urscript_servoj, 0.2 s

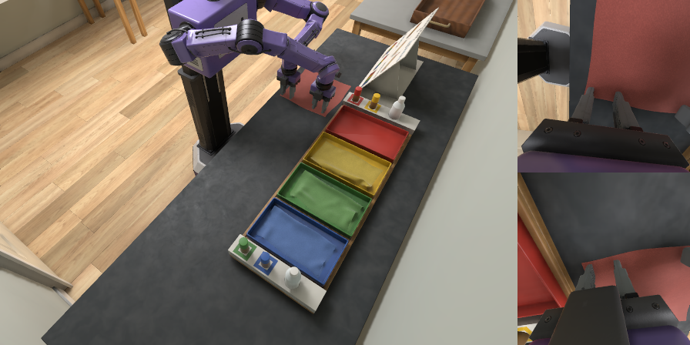R joints 112 -21 34 60 -11 -66 156, 525 85 826, -1 0 -100, -100 -2 1, 36. L joints 63 40 98 125 29 115 136, 357 84 821, 1 0 -100, 100 2 1, 36. Torso joints 709. Base. Camera 936 -860 1800, -35 43 -83, 80 60 -3
servoj([1.9472, -0.3687, 0.5900, 1.0400, -0.1919, -1.1572, 2.7230]) # right
rq_move(156) # right
servoj([1.0926, 0.7059, 1.7164, 2.1839, 0.5086, 2.0035, 2.3671]) # left
rq_move(157) # left
set_torso([0.709])
set_base([0.000, 0.000, 0.0000])

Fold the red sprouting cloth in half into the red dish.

servoj([1.0840, 0.7090, 1.7113, 2.1876, 0.5015, 1.9964, 2.3726]) # left
